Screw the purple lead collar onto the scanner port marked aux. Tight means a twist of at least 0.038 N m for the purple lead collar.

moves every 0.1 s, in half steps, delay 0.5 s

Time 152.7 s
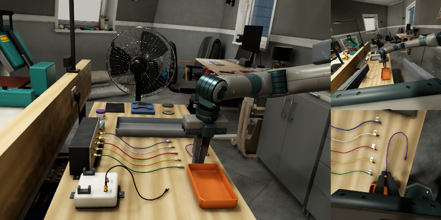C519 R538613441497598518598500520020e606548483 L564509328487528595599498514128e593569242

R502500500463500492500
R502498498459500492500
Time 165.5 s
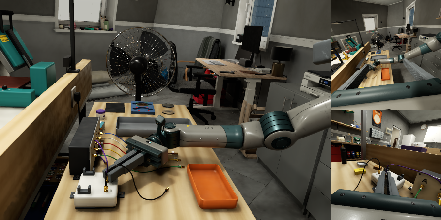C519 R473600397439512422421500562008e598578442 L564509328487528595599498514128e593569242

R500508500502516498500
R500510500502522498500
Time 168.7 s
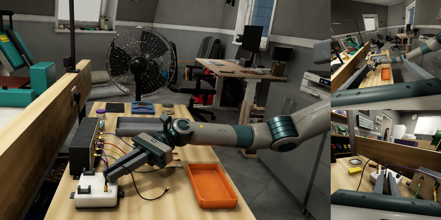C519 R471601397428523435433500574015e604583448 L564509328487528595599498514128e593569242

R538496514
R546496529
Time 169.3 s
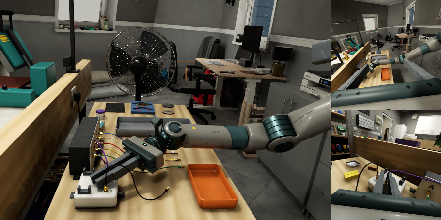C519 R467601391428523435433500574015e602582445 L564509328487528595599498514128e593568242

R468498487507500491500
R464496472512500488500 L500500500
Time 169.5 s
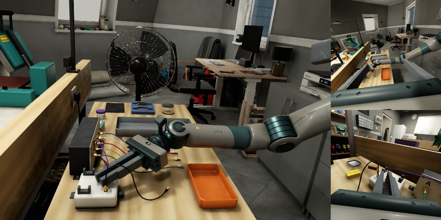C519 R470601394427523435433500574015e605584449 L564509328487528595599498514128e593568242

R466496471514498486500
R486496474514496486500
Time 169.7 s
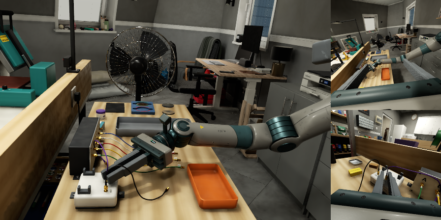C519 R473600396428523435433500574014e606584450 L564509328487528595599498514128e593569242

R508498477514494488500 L502498500
R526498492514490488500
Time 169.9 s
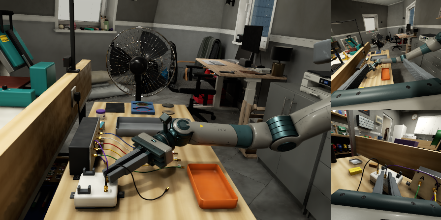C519 R471601397428524435433500574015e604582449 L564509328487528595599498514128e593569242

R537500510514488486500
R539498526517484484500
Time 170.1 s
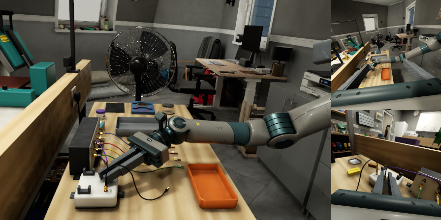C519 R468601394429529435433500574015e600578448 L564509328487528595599498514128e593569242

R538502530517484484500
R528504527517482484500 L504498501
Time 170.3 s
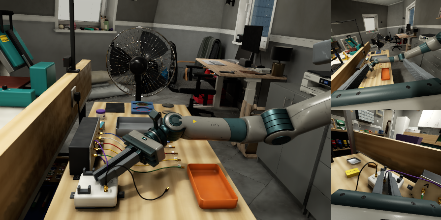C519 R467601392432534436432500573014e598575448 L564509328487528595599498514128e593569242

R517508523517482484500
R511512520514482486500 L504498503
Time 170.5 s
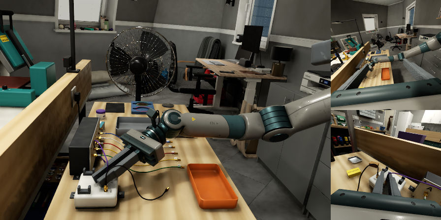C519 R468601391434539435430499571015e597573450 L564509328487528595599497514128e593569242

R508512515512482488500 L501498504
R501500504509482491500
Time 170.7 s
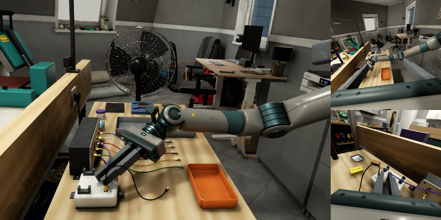C519 R470600392438544434427499568015e596570452 L564509328487528595599498514128e593568241

R500494498507484495500
R501496496505488497500 L502498498
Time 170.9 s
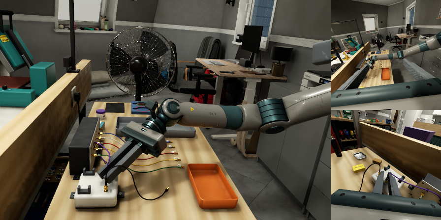C519 R472599394443548434424499565015e594567452 L564509327487528595599498514128e593569241

hold
hold
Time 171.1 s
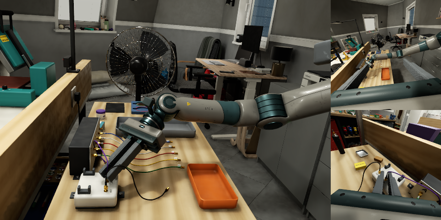C519 R473601396448553433421499561014e592564451 L564509328487528595599498514128e593569242

hold
R504496501
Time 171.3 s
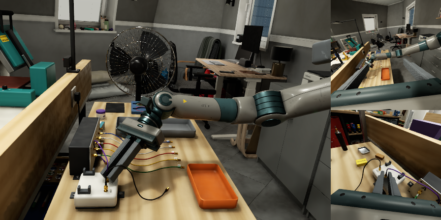C519 R472601397453556432418500557014e589561449 L564509328487528595599498514128e593568242

L502498500
hold
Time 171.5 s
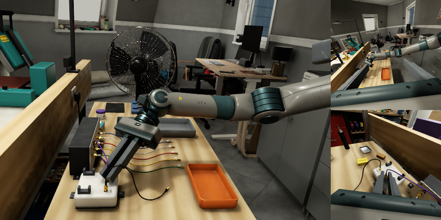C519 R472601396456557431416500554014e587559448 L564509328487528595599498514128e593568242

R502498500
hold
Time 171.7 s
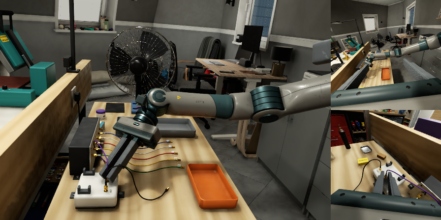C519 R472601396456557431415500553014e587559447 L564509328487528595599498514128e593568242

hold
hold
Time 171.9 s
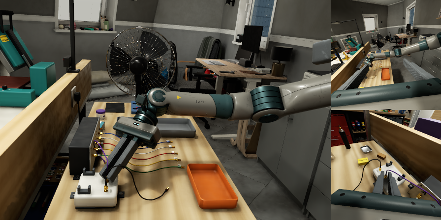C519 R472601396456557431415500553014e587559448 L564509328487528595599498514128e593568242

hold
R504496501
hold
R506496501
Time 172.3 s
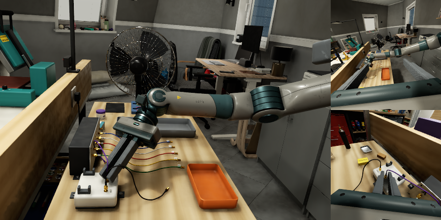C519 R472601396456557431415500553014e587559447 L564509328487528595599498514128e593568242

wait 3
R502498500500500500486
hold
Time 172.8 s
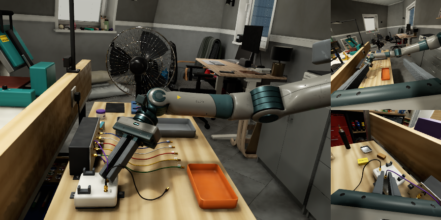C519 R472601396456557431415500553014e587559448 L564509328487528595599498514128e593568242

R504498499
hold
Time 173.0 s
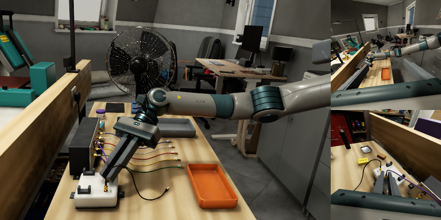C519 R472601396456557431415500553014e587559448 L564509328487528595599498514128e593568242

R504498499500502500500
R504498501500514500500
R504498501500526500500
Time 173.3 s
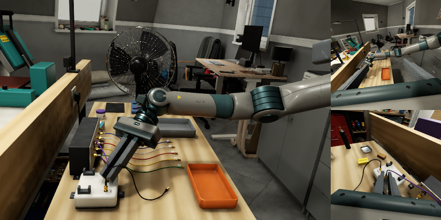C519 R472601396456557431415500553008e587559448 L564509328487528595599498514128e593568242

R504498501500534500500
R504498501500538500500
R504498501498540500500
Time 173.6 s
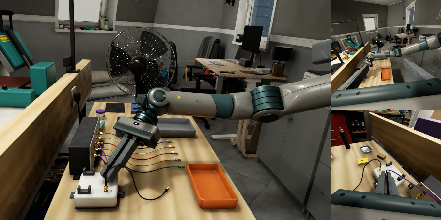C519 R472601396456557431416500554008e587559448 L564509328487528595599498514128e593568242

R504498501498540500500e528528516
R504498501498540500500
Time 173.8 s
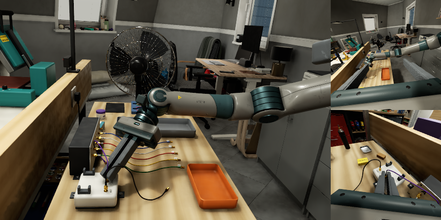C519 R472601396454558433418500557008e590561451 L564509328487528595599498514128e593568242

R504498501498540500500
R504498499498540500500
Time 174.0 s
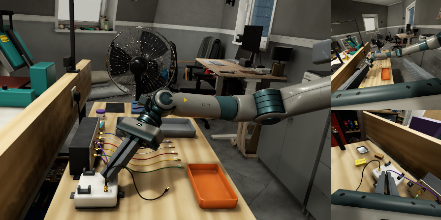C519 R472601396447558438424499565008e593564454 L564509328487528595599498514128e593568242

R504498499498540500500
R504498499498540500500
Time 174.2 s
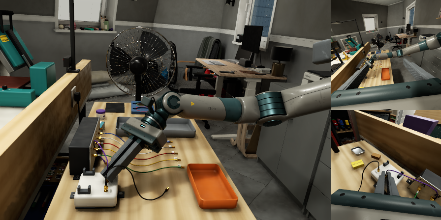C519 R472601396440558445432499573008e596566456 L564509328487528595599498514128e593568242

R504498499498538498500
R504498499498528500500
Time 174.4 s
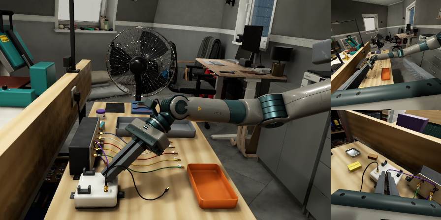C519 R472601397434558452441499581008e598569457 L564509328487528595599498514128e593568242

hold
hold
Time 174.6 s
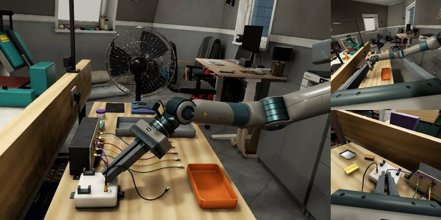C519 R472601397428557460451498587008e599571456 L564509328487528595599498514128e593568242

L504498501
R504498499498500498500
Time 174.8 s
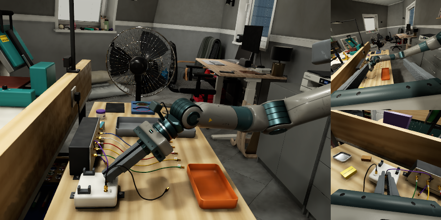C519 R472601397424557469461498592008e600574453 L564509328487528595599498514128e593568242

hold
hold
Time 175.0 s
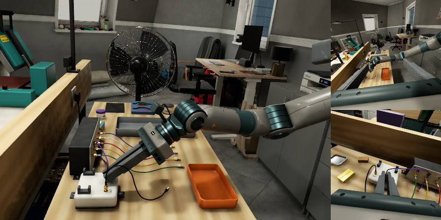C519 R472601397422557475469498595008e600576452 L564509328487528595599498514128e593568242

hold
R504498499500500500512
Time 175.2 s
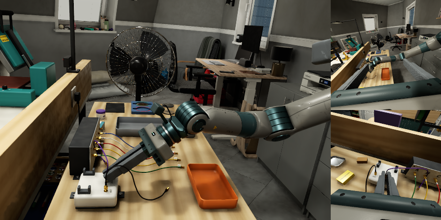C519 R472601397421557476470499595008e600576451 L564509328487528595599498514128e593568242

hold
hold
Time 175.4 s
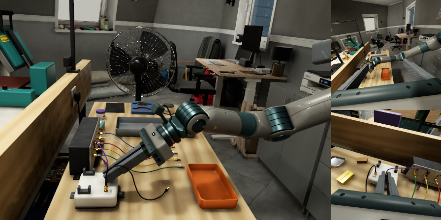C519 R472601397422557476470499595008e600576451 L564509328487528595599498514128e593568242

R502498500
R508494503
R517484507
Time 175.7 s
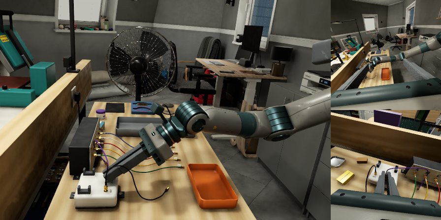C519 R472601397422557476470499595008e600576451 L564509328487528595599498514128e593568241

R536464516500500500507
R553438526 L504498501
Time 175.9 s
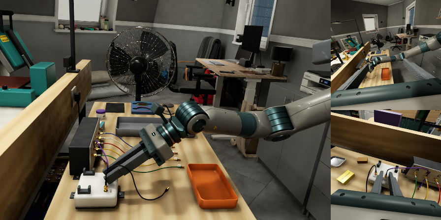C519 R472601397422557476470499595020e600576451 L564509328487528595599498514128e593568241

R568416534500498500511
R575398542
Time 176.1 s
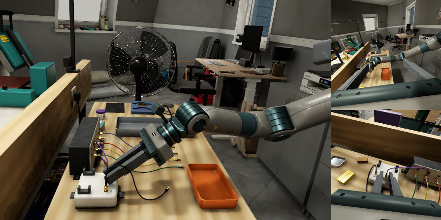C519 R472601397422557476470499595020e600576451 L564509328487528595599498514128e593568242

R573398541500500500504
R563410536
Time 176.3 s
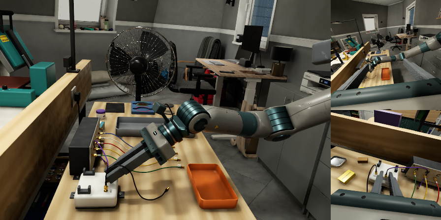C519 R474599397422557476470499595025e601576453 L564509328487528595599498514128e593568242

R546434527
R528462514
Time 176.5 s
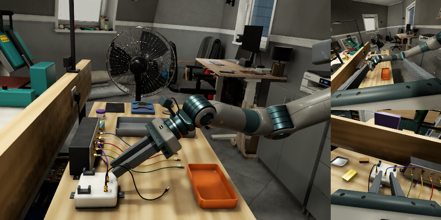C519 R479593400422557476470499595036e604575458 L564509328487528595599498514128e593568242

R513482506
hold
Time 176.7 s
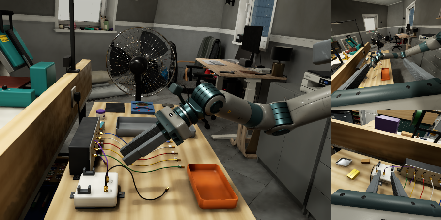C519 R485585403422557476470499595040e606573464 L564509328487528595599498514128e593569242

hold
hold
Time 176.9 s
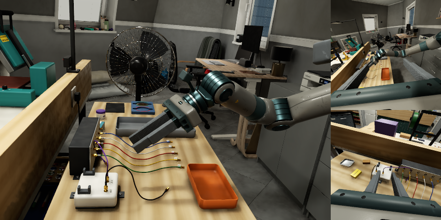C519 R490578406421557476470499595040e607572468 L564509328487528595599498514128e593569242

hold
hold
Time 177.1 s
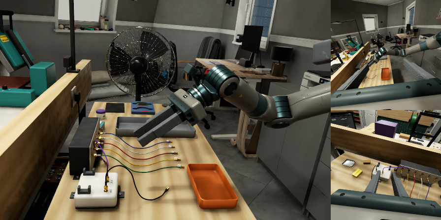C519 R491577406422557476470499595040e608571469 L564509328487528595599498514128e593569242

hold
hold
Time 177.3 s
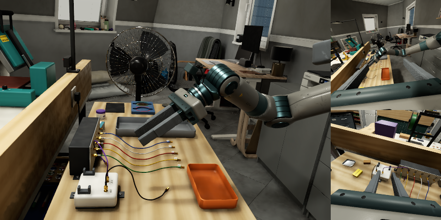C519 R491577407422557476470499595040e608571469 L564509328487528595599498514128e593569242

hold
hold
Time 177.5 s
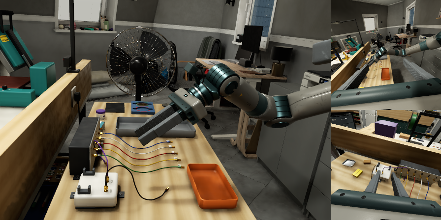C519 R491576407422557476470499595040e608571469 L564509328487528595599498514128e593569242

hold
hold
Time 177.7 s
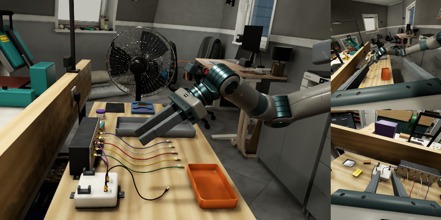C519 R491576407422557476470499595040e608571469 L564509328487528595599498514128e593568242

hold
hold
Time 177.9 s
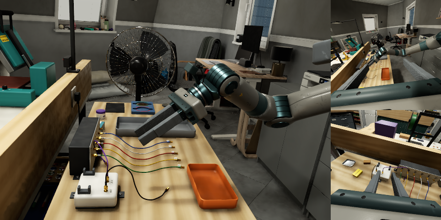C519 R491576407422557476470499595040e608571469 L564509328487528595599498514128e593568242

done
